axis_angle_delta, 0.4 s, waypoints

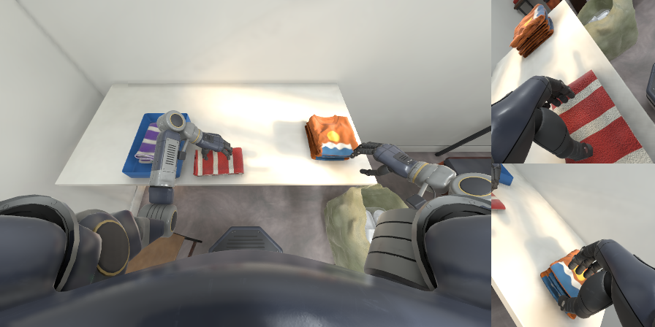R 358 -388 175, 32 19 -93, 81 46 38, 45, tips 15 17 124, 21 77 126, 4 76 125, -12 76 122, -28 79 109. L 449 120 59, 0 -1 -100, -7 100 -1, 80, tips 15 1 124, 21 -94 126, 4 -94 125, -13 -95 122, -27 -93 108. Base. Head 0 62. Camera 97 -1 666, 47 0 -88, 0 -100 0

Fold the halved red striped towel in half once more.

right position: 0.0 0.0 0.0; thumb: 0.0 0.0 0.0; index: 0.0 0.0 0.0; middle: 0.0 -0.1 0.0; ring: 0.0 0.0 0.0; little: 0.0 -0.1 0.0
left position: 0.0 -0.3 -2.3; thumb: 0.0 0.0 0.0; index: 0.0 0.0 0.0; middle: 0.0 -0.1 0.0; ring: 0.0 0.0 0.0; little: -0.1 -0.3 -0.1
base: 0.0 0.0 0.0
